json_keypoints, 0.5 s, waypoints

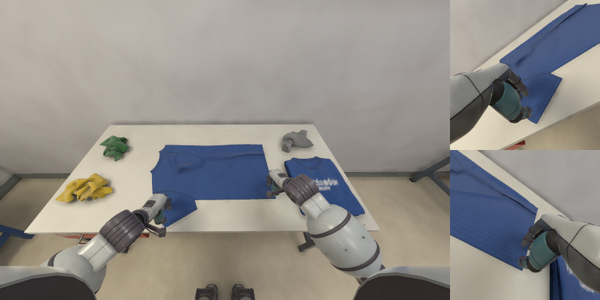R 471 -233 855, 2 0 -100, 100 1 2, 28, tips 21 34 153, 30 83 155, 6 82 155. L 349 264 860, 3 0 -100, -100 0 -3, 29, tips 21 -33 153, 30 -83 155, 6 -83 154. Base. Head 0 48. Camera 112 0 1542, 67 0 -74, 0 -100 0
{"right": {"points": [468.8, -233.4, 975.2, 446.8, -233.6, 854.8, 494.9, -233.3, 855.7], "thumb": [20.9, 34.0, 153.0], "index": [29.7, 82.5, 154.8], "middle": [5.7, 82.5, 154.5]}, "left": {"points": [345.5, 264.5, 979.5, 324.5, 264.1, 858.9, 373.6, 264.3, 860.3], "thumb": [21.1, -33.3, 152.7], "index": [29.8, -82.8, 154.8], "middle": [6.1, -82.9, 154.5]}, "base": [0.0, 0.0, 0.000], "head": [0.000, 0.839]}

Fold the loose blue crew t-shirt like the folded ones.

{"right": {"points": [468.0, -236.6, 941.6, 446.9, -237.0, 821.0, 495.0, -236.6, 822.2], "thumb": [21.1, 33.8, 153.1], "index": [29.7, 82.9, 154.5], "middle": [5.7, 82.3, 155.0]}, "left": {"points": [339.1, 264.3, 944.2, 317.8, 264.0, 823.6, 366.9, 264.2, 824.9], "thumb": [21.2, -33.3, 152.7], "middle": [6.1, -82.8, 154.5]}, "base": [-0.1, 0.2, 0.000]}
